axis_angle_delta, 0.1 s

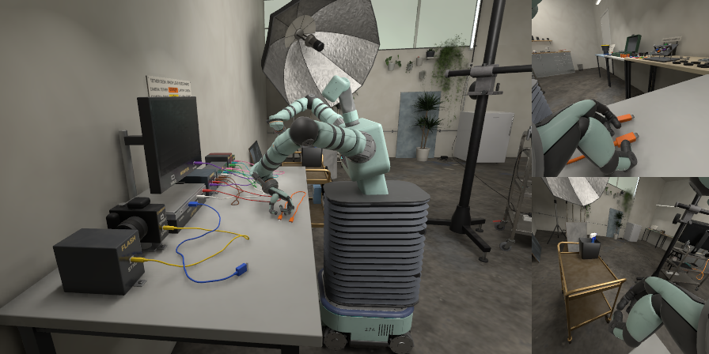R 444 -408 141, 29 -40 -87, -82 -58 0, 0, tips 14 32 90, 15 48 92, 5 36 62. L 411 414 11, 7 66 -75, 99 -12 0, 13, tips 14 -21 90, 14 -57 92, 5 -36 62. Base. Camera 361 1356 423, 10 -96 -27, -99 -10 -2

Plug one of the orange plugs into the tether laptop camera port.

right position: 0.0 0.0 0.0; gripper: 0.0; thumb: 0.1 0.0 0.1; index: 0.0 0.0 0.0; middle: 0.0 0.0 0.0
left position: 0.0 0.1 -1.0; rotation: -0.20 -0.98 0.09 0.5; thumb: 0.0 0.0 0.0; index: 0.0 0.0 -0.1; middle: 0.0 0.0 0.0
base: 0.0 0.0 0.0
